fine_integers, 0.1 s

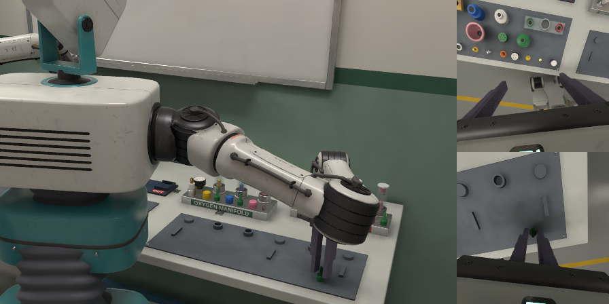R 188 -515 796, 0 0 -100, -61 -79 0, 21. L 366 141 1008, 0 0 -100, 0 -100 0, 128. Base. Camera -821 -373 1435, 94 8 -34, 9 -100 3
18799,-51535,79555,-29738,10109,-13,2077,36611,14145,100771,31414,1,-4,12800,0,0,0

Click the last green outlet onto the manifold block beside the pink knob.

18800,-51528,79568,-29735,10107,-30,30,36615,14148,100778,31413,2,-2,12800,-11,1,0
